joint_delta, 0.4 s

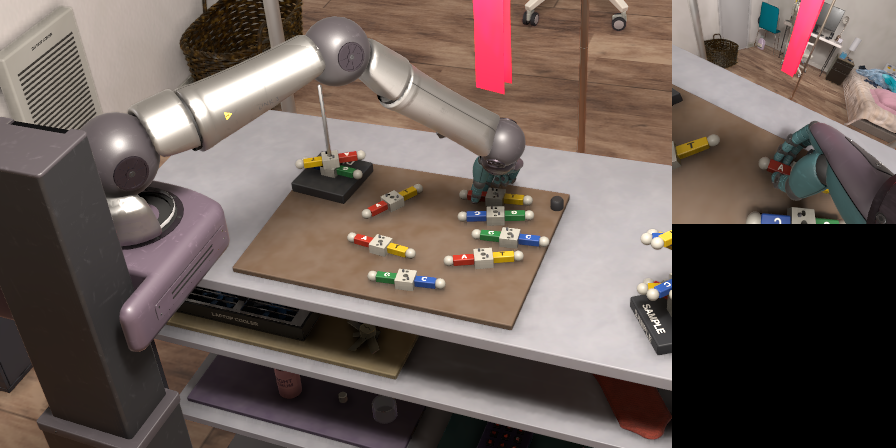R joints 34 86 -12 48 -107 -48 97, 639 -298 31, -1 31 -95, 100 4 0, 14, tips 15 30 125, 24 58 126, 7 59 126, -10 40 66, -21 39 59. Torso joints 822. Base. Camera -837 -837 1176, 69 40 -60, 42 -90 -12

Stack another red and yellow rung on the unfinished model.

R481495502506505513508486t500505499i500498500m500497499r500500499l500500499 B500500500
